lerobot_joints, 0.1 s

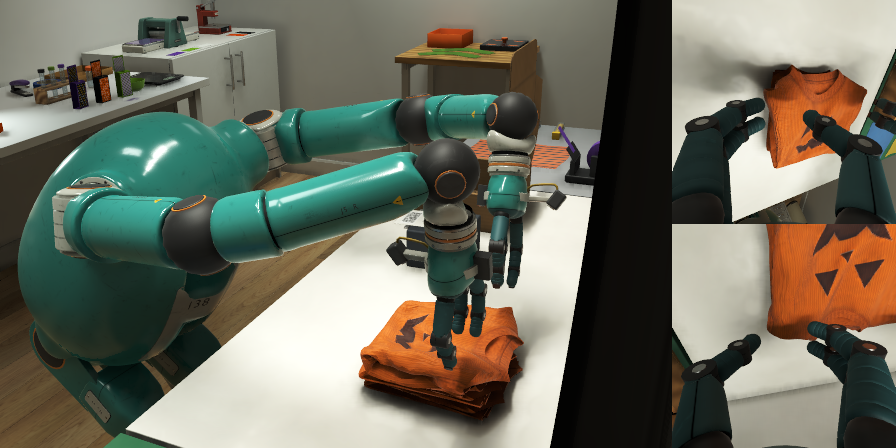R joints 129 52 -68 50 98 -101 -64, 681 -194 903, 3 15 -99, -5 99 15, 50, tips 0 -34 146, 12 33 147, -12 33 146. L joints 130 43 -70 58 -74 83 -37, 670 6 900, 10 -39 -91, 11 -91 40, 40, tips 0 29 145, 12 -28 146, -12 -28 147. Torso joints 276. Base. Camera 976 -997 1408, -46 80 -38, 87 49 -3
{"right_j1.pos": 129.3, "right_j2.pos": 52.3, "right_j3.pos": -68.5, "right_j4.pos": 49.6, "right_j5.pos": 98.3, "right_j6.pos": -100.9, "right_j7.pos": -63.7, "right_grip.pos": 39, "right_thumb_x.pos": 0.0, "right_thumb_y.pos": -33.9, "right_thumb_z.pos": 145.5, "right_index_x.pos": 11.5, "right_index_y.pos": 32.7, "right_index_z.pos": 146.9, "right_middle_x.pos": -11.5, "right_middle_y.pos": 33.0, "right_middle_z.pos": 146.4, "left_j1.pos": 130.1, "left_j2.pos": 42.8, "left_j3.pos": -69.5, "left_j4.pos": 58.0, "left_j5.pos": -74.3, "left_j6.pos": 82.6, "left_j7.pos": -36.8, "left_grip.pos": 32, "left_thumb_x.pos": 0.0, "left_thumb_y.pos": 29.2, "left_thumb_z.pos": 145.2, "left_index_x.pos": 11.5, "left_index_y.pos": -28.0, "left_index_z.pos": 146.4, "left_middle_x.pos": -11.5, "left_middle_y.pos": -28.1, "left_middle_z.pos": 146.6, "t1.pos": 276.1, "forward.pos": 0.0, "left.pos": 0.0, "turn_left.pos": 0.0}

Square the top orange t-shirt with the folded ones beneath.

{"right_j1.pos": 129.4, "right_j2.pos": 50.9, "right_j3.pos": -69.7, "right_j4.pos": 49.8, "right_j5.pos": 96.7, "right_j6.pos": -101.5, "right_j7.pos": -62.3, "right_grip.pos": 43, "right_thumb_x.pos": 0.0, "right_thumb_y.pos": -35.9, "right_thumb_z.pos": 145.5, "right_index_x.pos": 11.5, "right_index_y.pos": 35.5, "right_index_z.pos": 146.9, "right_middle_x.pos": -11.5, "right_middle_y.pos": 34.7, "right_middle_z.pos": 146.4, "left_j1.pos": 126.0, "left_j2.pos": 46.1, "left_j3.pos": -67.3, "left_j4.pos": 62.5, "left_j5.pos": -73.2, "left_j6.pos": 77.4, "left_j7.pos": -35.1, "left_grip.pos": 29, "left_thumb_x.pos": 0.0, "left_thumb_y.pos": 27.0, "left_thumb_z.pos": 145.1, "left_index_x.pos": 11.5, "left_index_y.pos": -26.8, "left_index_z.pos": 146.2, "left_middle_x.pos": -11.5, "left_middle_y.pos": -26.0, "left_middle_z.pos": 146.5, "t1.pos": 276.1, "forward.pos": 0.0, "left.pos": 0.0, "turn_left.pos": 0.0}
